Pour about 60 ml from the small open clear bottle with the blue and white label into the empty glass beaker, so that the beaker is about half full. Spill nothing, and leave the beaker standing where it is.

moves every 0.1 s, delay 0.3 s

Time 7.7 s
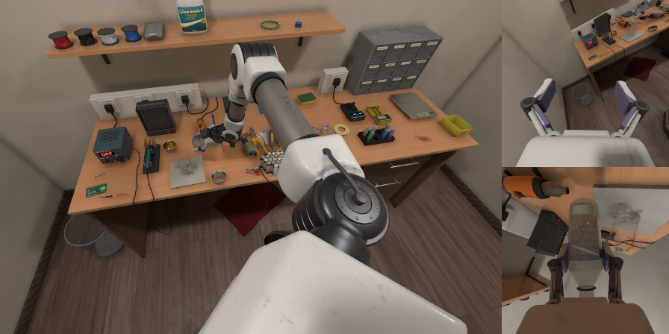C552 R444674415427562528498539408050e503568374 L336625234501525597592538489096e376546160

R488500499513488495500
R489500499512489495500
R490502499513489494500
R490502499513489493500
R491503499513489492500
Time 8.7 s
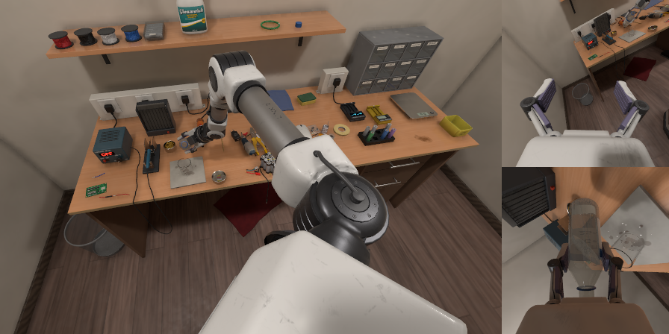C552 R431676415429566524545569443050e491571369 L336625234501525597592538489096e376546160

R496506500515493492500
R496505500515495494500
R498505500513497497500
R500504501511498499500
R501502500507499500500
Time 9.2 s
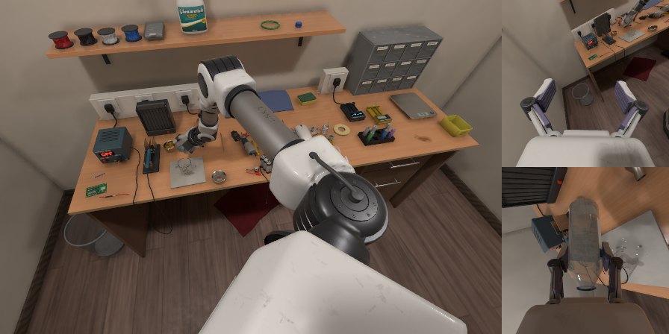C552 R427680416436570532565571473050e485573366 L336625234501525597592538489096e376546160

R501500499504500500500
hold
hold
hold
R500501500505500502500
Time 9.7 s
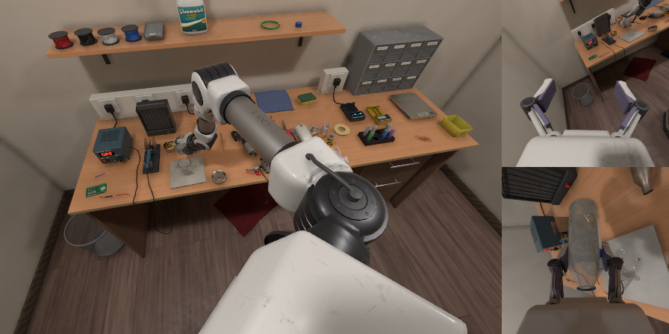C552 R426682416437566541568572487050e482576364 L336625234501525597592538489096e376546160

R500504501510500503500
R501503500512500503500
R500500500513500503500
R501499500510500502500
R501498501508501502500
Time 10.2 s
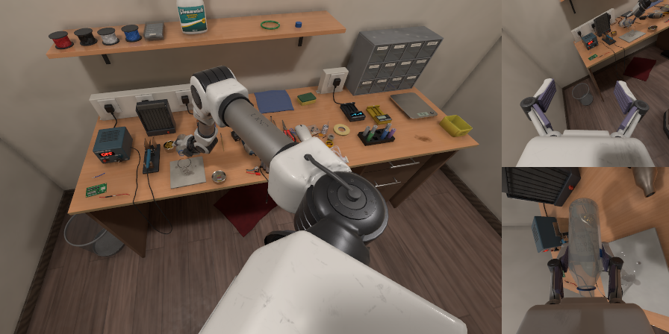C552 R426683416436562546566574492050e481578363 L336625234501525597592538489096e376546160

R501497501507500502500
R501498501506500501500
R501498501505500501500
R501497500505500501500
R500497500504500502500
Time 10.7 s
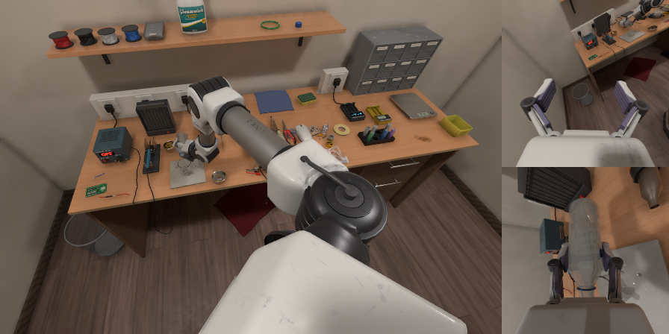C552 R426683417434550556563577506050e479583362 L336625234501525597592538489096e376546160

R501497500504500502500
R501498500504500501500
R501498499503500500500
R501498499502500500500
hold
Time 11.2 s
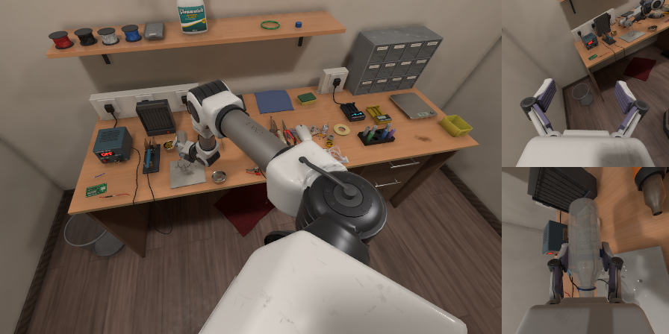C552 R425683417433544560562578512050e478585361 L336625234501525597592538489096e376546160

hold
hold
hold
R501499500
hold
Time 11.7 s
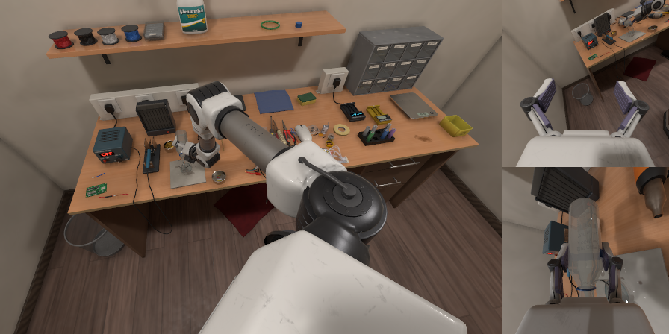C552 R425682417433541561562577515050e478586361 L336625234501525597592538489096e376546160

hold
R501499500
hold
hold
hold
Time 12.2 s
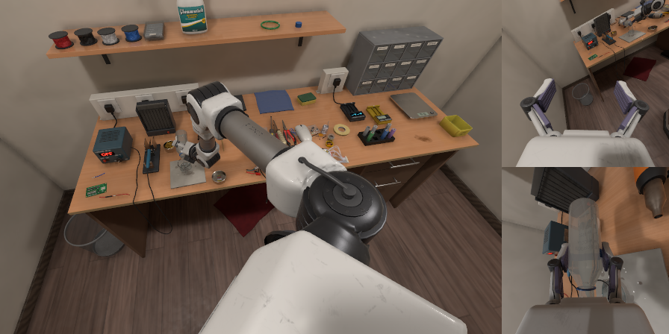C552 R425682417433542561561577515050e478586361 L336625234501525597592538489096e376546160

hold
hold
hold
hold
hold
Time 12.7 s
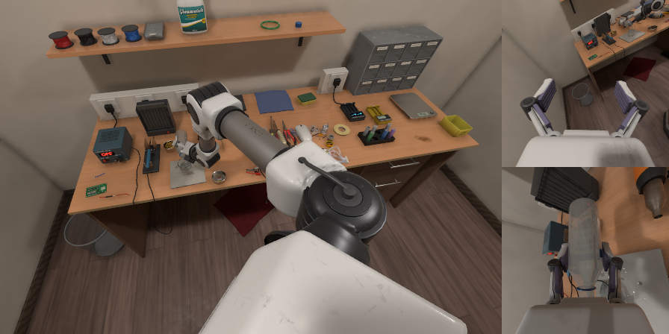C552 R425682417433542561562577515050e478586361 L336625234501525597592538489096e376546160

R502499499499500500500
R502501499494500499500
R502503498488500498500
R501502497484500497500
R502500497482500496500
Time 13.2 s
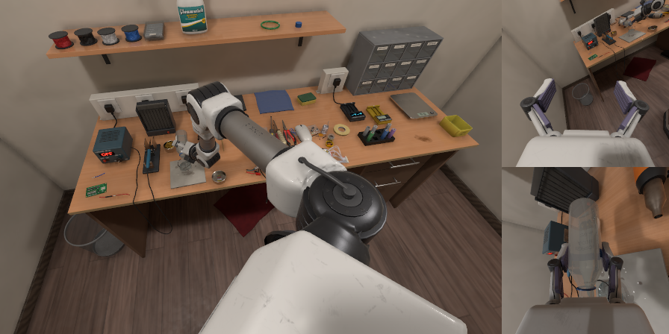C552 R426682417433542561562577514050e478586361 L336625234501525597592538489096e376546160

R502496497482500495500
R502492497482500496500
R503490497482501499500
R505490497482502502500
R506490498483504505500
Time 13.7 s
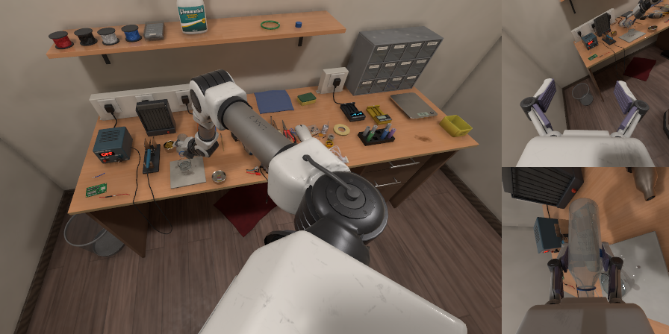C552 R426683416436561547566575492050e481578363 L336625234501525597592538489096e376546160

R507492498485507508500
R507493498486508509500
R508493498486509509500
R509493498487509509500
R509494499487510509500
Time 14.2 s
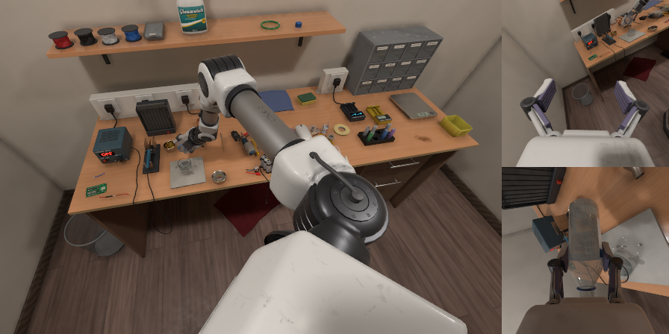C552 R428679415435570529561571465050e486572367 L336625234501525597592538489096e376546160

R510495499487510509500
R511495499487511508500
R512495500487511507500
R512495500488511507500
R514496499488512506500
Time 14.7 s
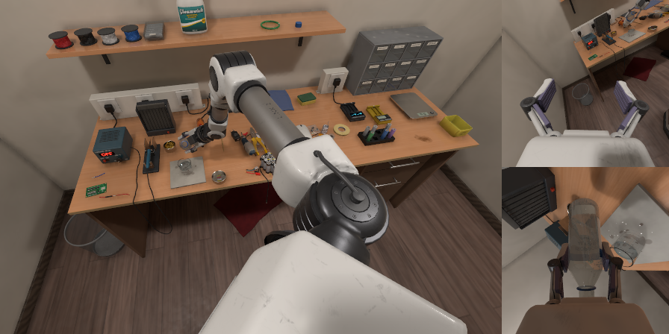C552 R431676415429566525542568440050e492571370 L336625234501525597592538489096e376546160

R514496499488512506500
R514497500488512506500
R515498501488513505500
R515499500488513504500
R515499500488513503500
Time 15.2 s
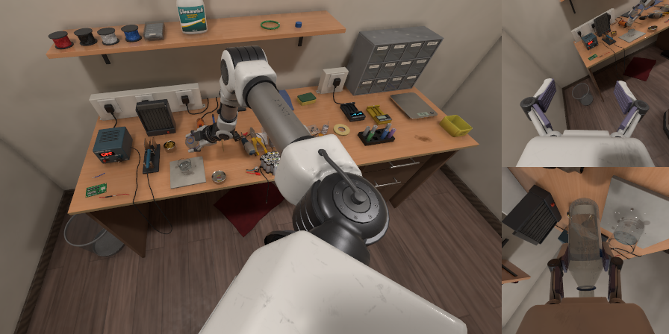C552 R439674415426562525516553417050e498569372 L336625234501525597592538489096e376546160

R516500500488514503500
R516501500488514502500
R516502500488514502500
R516502501489514501500
R516504500489514500500
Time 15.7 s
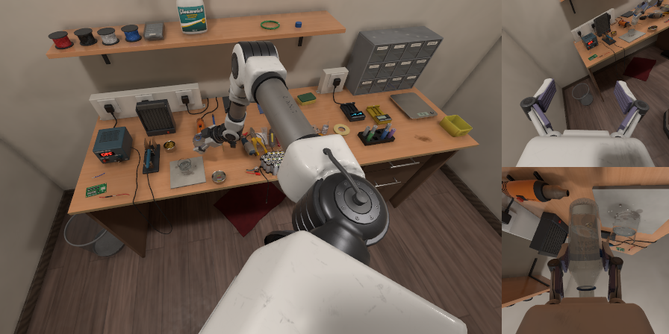C552 R447674416428563530490533406050e504567374 L336625234501525597592538489096e376546160

R515506500489515500500
R515508500489515500500
R514510500490514499500
R513514500492512499500
R511517500494508499500
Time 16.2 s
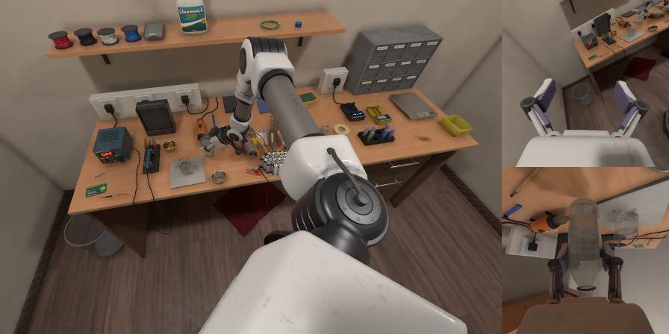C552 R455677416436569534464512408050e508566375 L336625234501525597592538489096e376546160

R507514499497504499500
R504509499
R502505499
R501502499500500500500
hold
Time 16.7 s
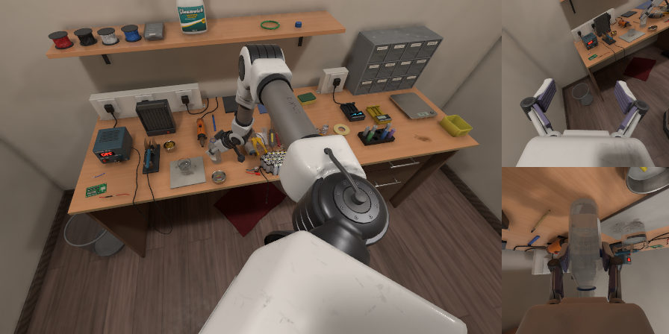C552 R460684417443574535448500415050e507570375 L336625234501525597592538489096e376546160

hold
hold
R500500499500500500522
hold
hold
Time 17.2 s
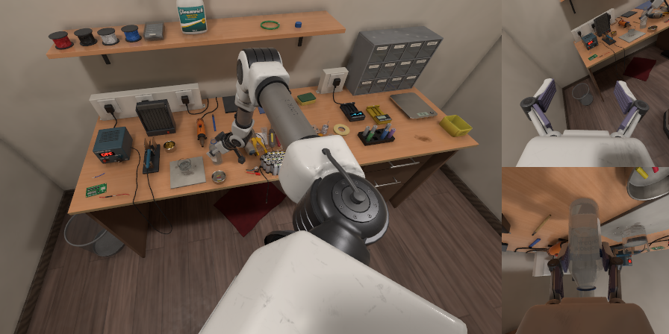C552 R461686417443574536447500415050e506572375 L336625234501525597592538489096e375546160

hold
hold
hold
R503496498500500500524
R507491495
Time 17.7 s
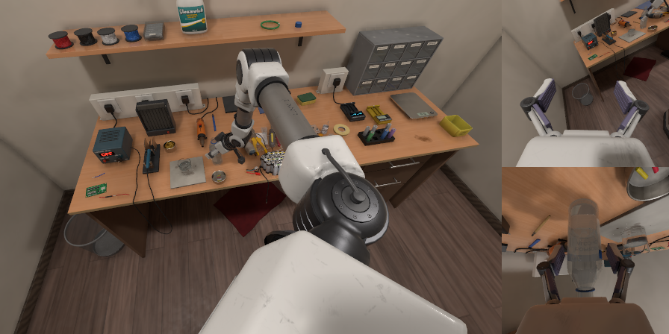C552 R461687416443574536447500415072e506572375 L336625234501525597592538489096e376546160

R513483492
R520474489
R524469486
R525468484
R523470485
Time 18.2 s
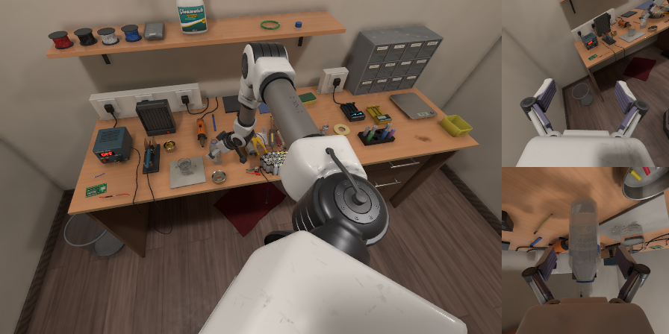C552 R464683415444574536447500415096e511568376 L336625234501525597592538489096e376546160

R519475488
R512484491
R505492495
hold
hold
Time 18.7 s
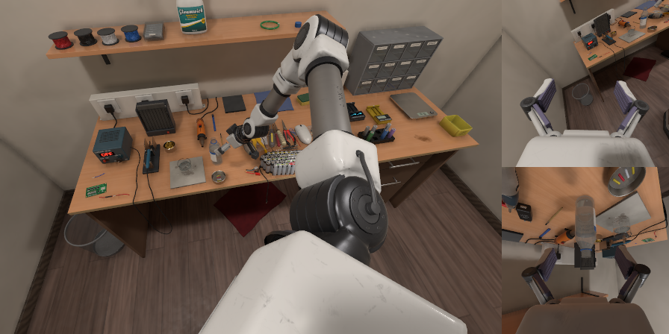C552 R475668408443574536447500415096e541558377 L335625234501525597592538489096e375547160

hold
hold
hold
R502497498
hold
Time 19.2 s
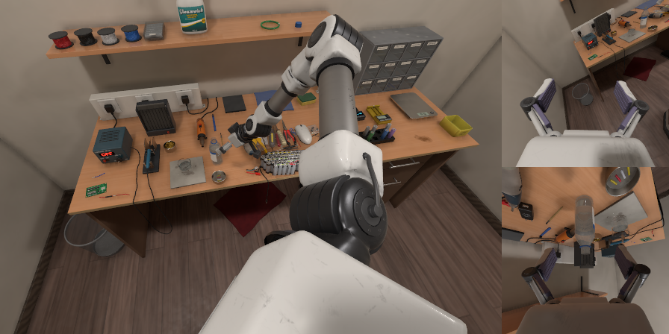C552 R476666407443574535447500415096e546558376 L335625234501525597592538489096e375546160

hold
hold
hold
hold
hold
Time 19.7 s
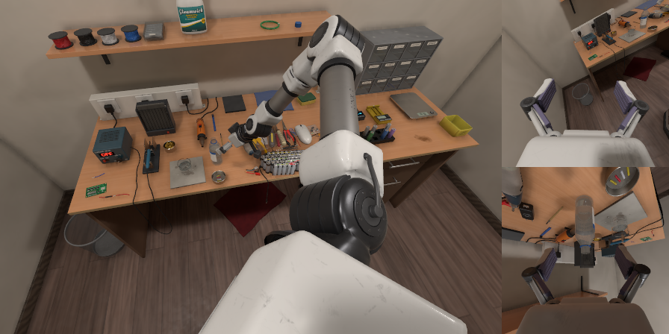C552 R476666407443574535447500415096e547558376 L335625234501525597592538489096e375546160

hold
hold
hold
hold
hold
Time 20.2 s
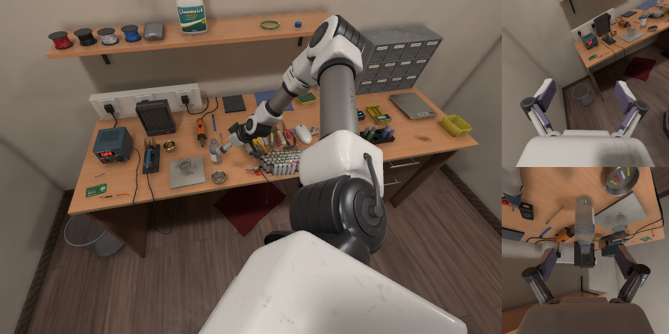C552 R476666407443574535447500415096e547558376 L335625234501525597592538489096e375546160

hold
hold
hold
hold
hold
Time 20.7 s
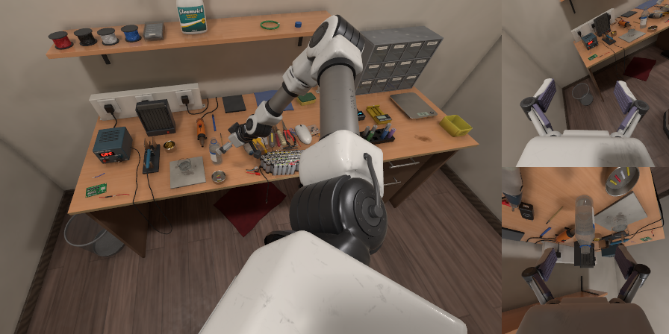C552 R476666407443574535447500415096e547558376 L335625234501525597592538489096e375546160

hold
hold
hold
hold
hold
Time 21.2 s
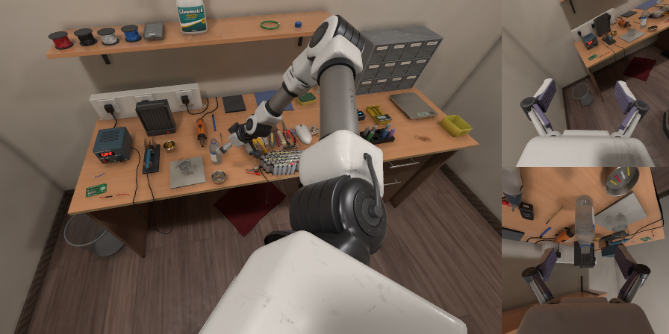C552 R476666407443574535447500415096e547558376 L335625234501525597592538489096e375546160

done
